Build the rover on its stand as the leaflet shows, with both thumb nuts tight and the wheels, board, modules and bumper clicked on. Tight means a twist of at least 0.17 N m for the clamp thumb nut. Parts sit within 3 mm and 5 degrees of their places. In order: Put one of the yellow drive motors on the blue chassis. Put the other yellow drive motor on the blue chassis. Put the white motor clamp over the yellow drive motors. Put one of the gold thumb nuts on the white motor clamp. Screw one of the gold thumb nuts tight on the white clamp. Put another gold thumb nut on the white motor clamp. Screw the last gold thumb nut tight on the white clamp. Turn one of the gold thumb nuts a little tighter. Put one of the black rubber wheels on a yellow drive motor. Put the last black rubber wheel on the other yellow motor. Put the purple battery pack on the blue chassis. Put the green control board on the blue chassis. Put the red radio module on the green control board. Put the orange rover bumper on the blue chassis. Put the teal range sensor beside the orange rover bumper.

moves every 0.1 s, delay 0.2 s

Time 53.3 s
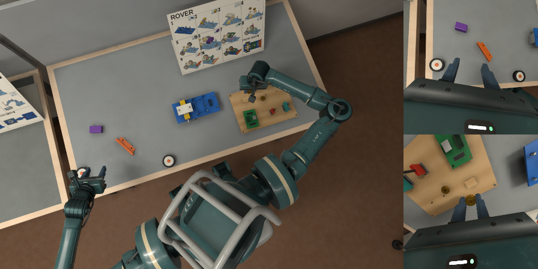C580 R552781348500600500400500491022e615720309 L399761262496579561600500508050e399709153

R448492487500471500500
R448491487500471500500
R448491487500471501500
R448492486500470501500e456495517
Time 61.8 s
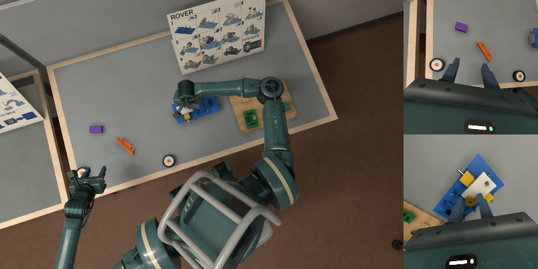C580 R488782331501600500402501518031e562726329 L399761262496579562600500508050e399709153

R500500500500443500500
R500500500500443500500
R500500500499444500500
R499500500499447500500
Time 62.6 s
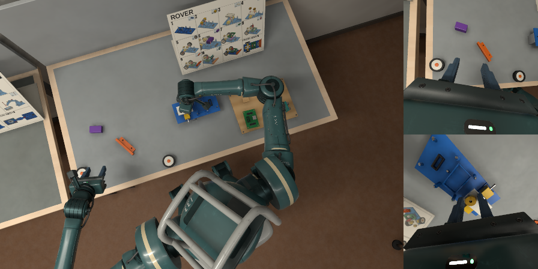C580 R487782331501600500479500402031e562724329 L399761262496579562600500508050e399709153

hold
hold
hold
R500500500500504500500
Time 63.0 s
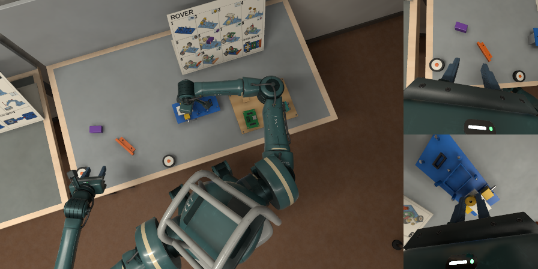C580 R488782331501600500481500402023e562724329 L399761262496579562600500508050e399709153

R500500500500524500500
R500500500500544500500
R500500500500554500500
R500500500501556500500
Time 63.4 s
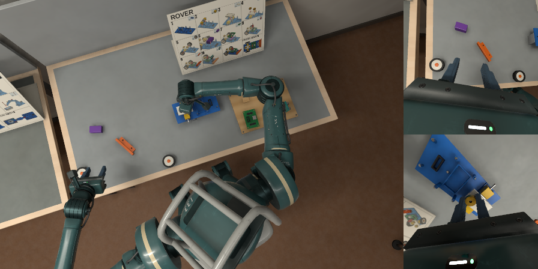C580 R488782331501600500467500406023e562724329 L399761262496579562600500508050e399709153

R500500500501557500500
R500500500501557499500e499499500
R500500500501557499500
R499500500501557499500
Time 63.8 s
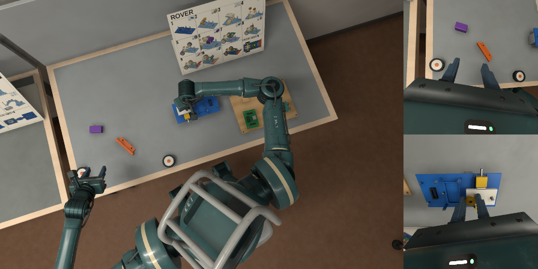C580 R488782331500600500409500459023e563726329 L399761262496579562600500508050e399709153

R499500500501557500500
R499500500501556500500
R499500500500557500500
R499500500500557500500
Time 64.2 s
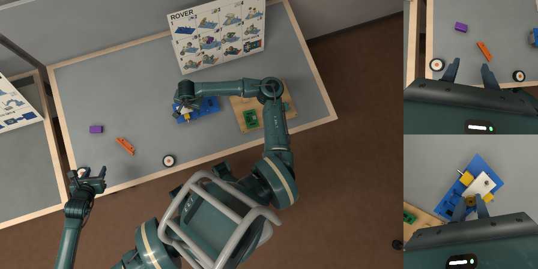C580 R488782331501600500408501540023e562726329 L399761262496579562600500508050e399709153

R499500500501557500500
R499500500501556500500
R499500500501556500500
R499500500501557499500
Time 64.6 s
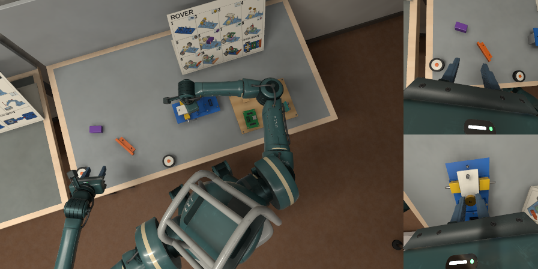C580 R488782331501600500469500595023e562728329 L399761262496579562600500508050e399709153

R499500500501557499500
R499499500501556500500e500501500
R499499500501557500500
R499499501501557500500
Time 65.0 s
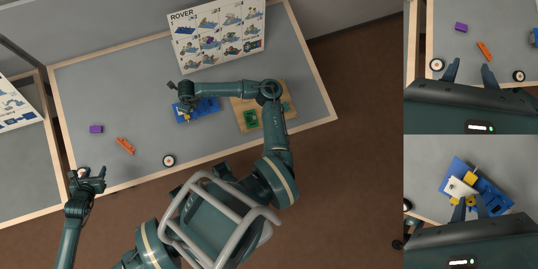C580 R488782331502600500549500587023e562730329 L399761262496579562600500508050e399709153

R499499501501557500500
R499499501501557499500
R499499501501557499500
R499499501501557499500
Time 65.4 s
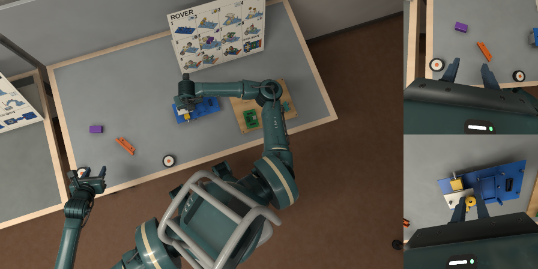C580 R488782331501600499598500522023e562731328 L399761262496579562600500508050e399709153

R499499500501556500500
R500499500501556500500
R500499500501557500500
R500499500501554499500
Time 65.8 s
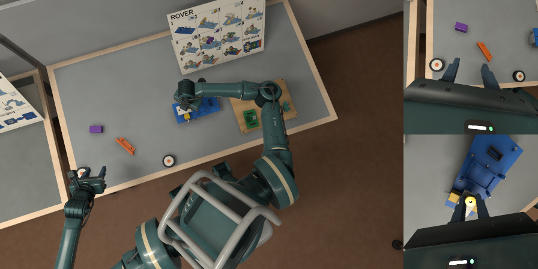C580 R488782331501600499582499443023e562733328 L399761262496579562600500508050e399709153

R500499500500534500500
hold
R500499501500502500500
hold
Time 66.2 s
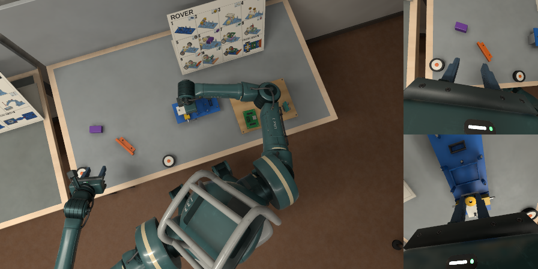C580 R488782331501600500525500403023e562735327 L399761262496579561600500508050e399709153

R500499500
R500499500500500500510
R500499500500500500509
hold
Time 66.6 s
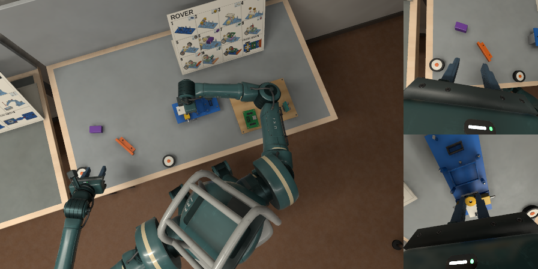C580 R488783331500600500523499403023e562735327 L399761262496579561600500508050e399709153

hold
R500501500500496500500
R500501500500476500500
R500500500500456500500
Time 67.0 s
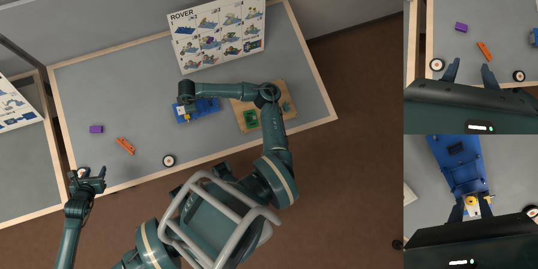C580 R488782331500600500523499403032e562735327 L399761262496579562600500508050e399709153

R500500500500446500500e500491502
R500500500499444500500
R500500500499443500500
R500500500499443501500
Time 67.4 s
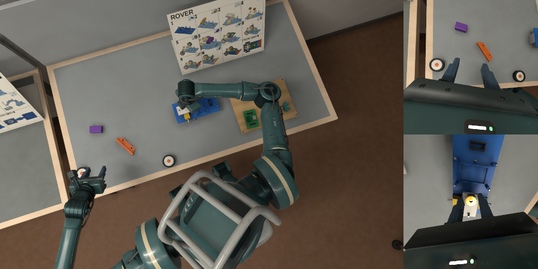C580 R487782331501600500570499428032e562733328 L399761262496579562600500508050e399709153

R500500500499443501500
R500500500500444501500
R500500500500443500500
R501500500500443500500
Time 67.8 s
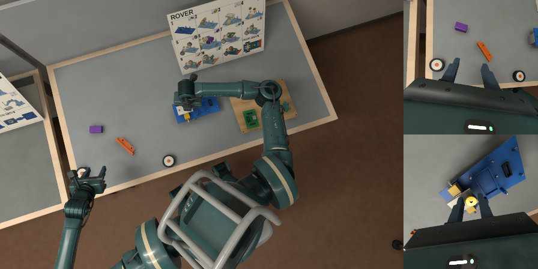C580 R487782331501600499600499504032e562731328 L399761262496579562600500508050e399709153

R500500500499443500500
R500500500499443501500
R500500500499443501500
R500500500499444500500
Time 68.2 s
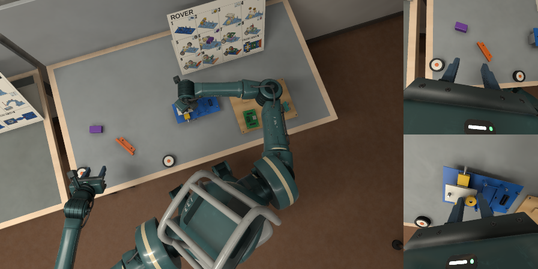C580 R487782331501600500555499583032e562729329 L399761262496579562600500508050e399709153

R500500500500444500500
R500500500500443501500
R500500500499443501500
R500500500499443500500
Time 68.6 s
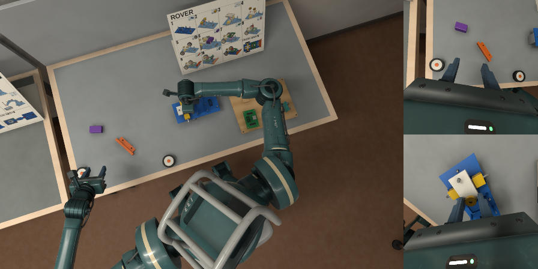C580 R487782331501600500486500599032e562728329 L399761262496579562600500508050e399709153

R500500500500443500500
R500500500499444500500
R500500500499444500500
R499500500499443501500e499493501
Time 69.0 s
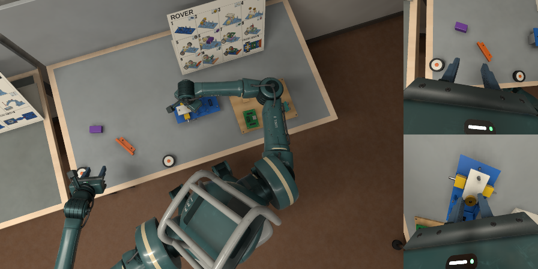C580 R488782331501600500417500555032e562727329 L399761262496579562600500508050e399709153

R500500500499443501500
R500499500500443500500
R500500500500443500500
R500500500499443500500
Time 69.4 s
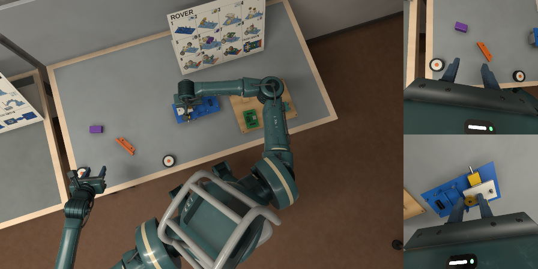C580 R488782331500600500406500466032e562725329 L399761262496579562600500508050e399710153

R500500500499444500500
R500500500499447501500
R500500500500466501500
hold
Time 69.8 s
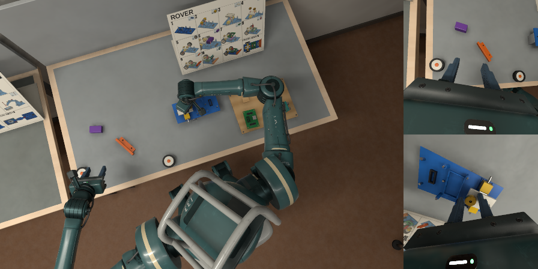C580 R487782331501600500453500412032e562724329 L399761262496579562600500508050e399710153

hold
R500500500500500499483
hold
hold
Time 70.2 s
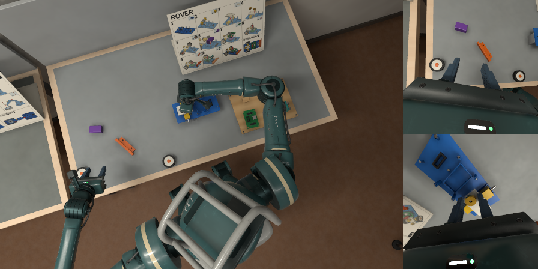C580 R487782331500600500481500402032e563724329 L399761262496579562600500508050e399710153

hold
R500500500500504500500
R500500500500524500500
R500500500500545500490
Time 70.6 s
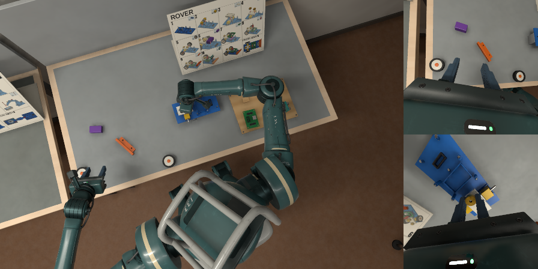C580 R487782331501600500481500402022e562724329 L399761262496579562600500508050e399710153

R500500500501554500500
R500500500501556500500
R500500500501557500500
R500500500500557499500
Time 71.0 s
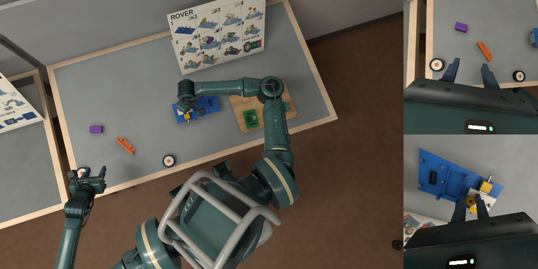C580 R487782331501600500433500425022e562725329 L399761262496579562600500508050e399710153

R500500500500557499500
R499500499501557500500
R499500500501557500500e500499500
R499500500501557500500
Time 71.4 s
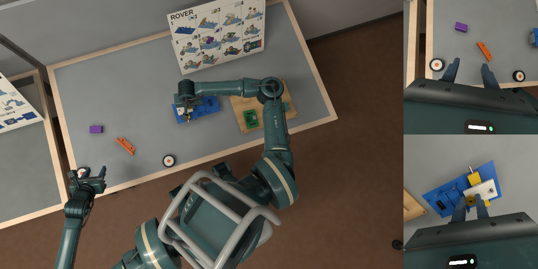C580 R488782331501600500400501499022e562726329 L399761262496579562600500508050e399710153

R499500500501556500500
R499500500501556500500
R499500500501557500500
R499500500501557500500
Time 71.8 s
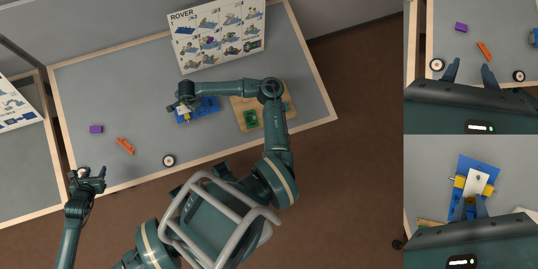C580 R488782331501600500432501574021e562726329 L399761262496579562600500508050e399709153

R499500500501557500500
R498499500501557500500
R498499500501557499500
R499499501501556499500
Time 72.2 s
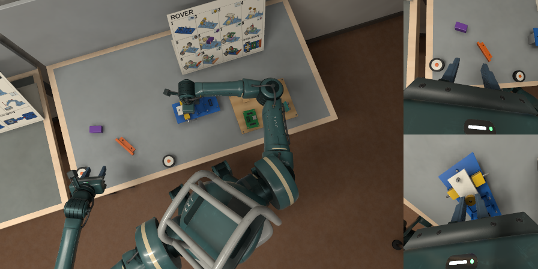C580 R488782331501600500509500600021e563728329 L399761262496579562600500508050e399710153

R499500501501557500500
R499500501501557500500
R499500501501557499500
R499500501501557499500
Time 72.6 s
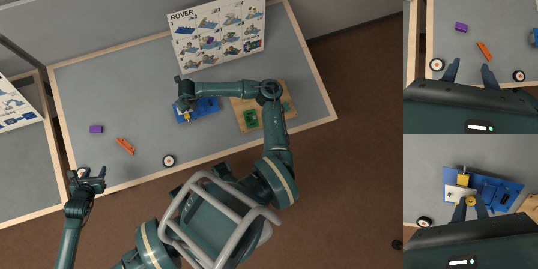C580 R488782331501600499580500560021e562730329 L399761262496579562600500508050e399710153

R499500501501557499500
R499500501501557499500
R500499501501556499500
R500499501501556499500e499500500
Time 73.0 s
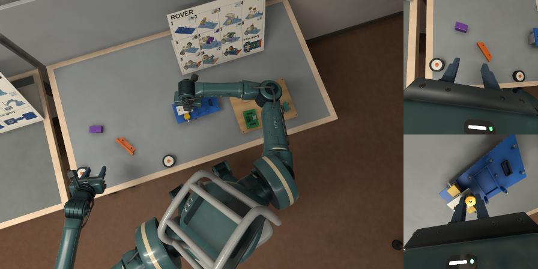C580 R488782331500600499598499480021e562732328 L399761262496579562600500508050e399710153

R500499501501557499500
R500499500501553499500
R500500500501534500500
R500500500500513500500
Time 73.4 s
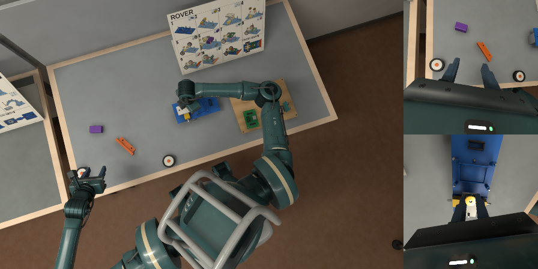C580 R487782331500600499552499414021e562733328 L399761262496579562600500508050e399710153

hold
hold
R500499500500500499510
hold
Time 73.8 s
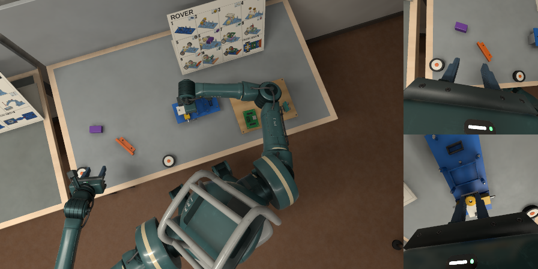C580 R488783331500600499523499403021e562734328 L399761262496579562600500508050e399709153

hold
hold
R500501500500498500500
R500501500500492500500
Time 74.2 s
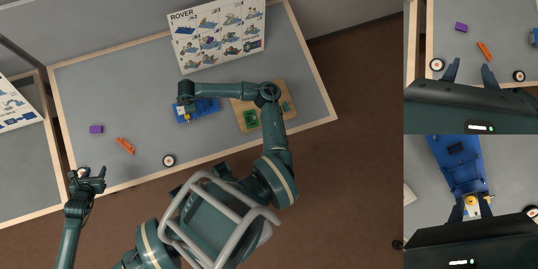C580 R487782331501600499523499403031e562734328 L399761262496579562600500508050e399709153

R500502500500483501500
R500502500500467501500
R500501500500453500500
R500500500500446500500
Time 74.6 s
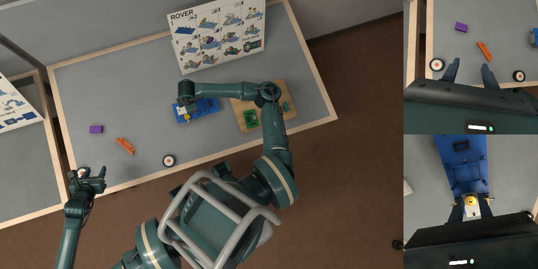C580 R487783331500600500541500409031e562734328 L399761262496579562600500508050e399710153

R500500500499444500500
R501500500499445500500
R500500500499445501500
R500500500500444501500
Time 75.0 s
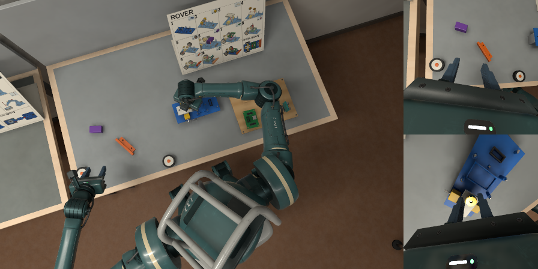C580 R488783331501600500594499465031e562732328 L399761262496579562600500508050e399710153

R500500500500444500500
R500500500500445500500
R500500500499445500500
R500500500499444501500
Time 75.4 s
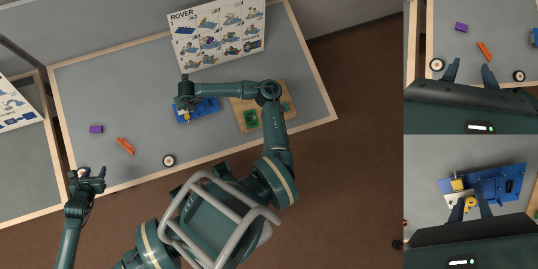C580 R487783331501600500590499544031e562731328 L399761262496579562600500508050e399710153

R500500500499445501500
R500500500499445500500
R500500500500445500500
R500500500500444501500
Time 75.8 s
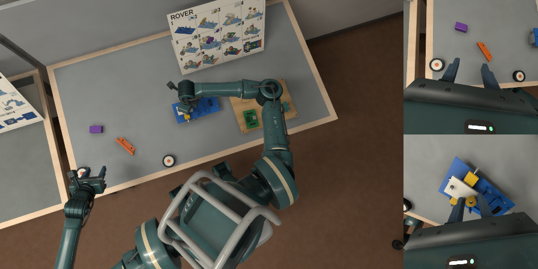C580 R488783331501600500520500598031e562729329 L399761262496579562600500508050e399710153

R500500500499444500500
R500500500499445500500e499492501
R500500500499445500500
R500499500499445501500
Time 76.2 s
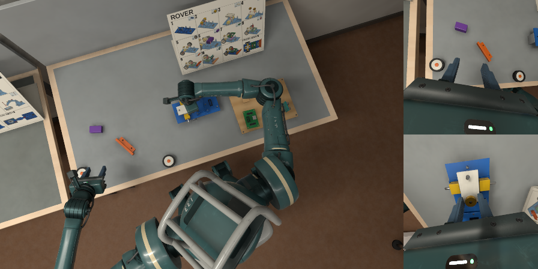C580 R487783331501600500450501587031e562728329 L399761262496579562600500508050e399710153

R500500500499444501500
R500500501500444500500
R500500500500444500500
R500500500499444500500
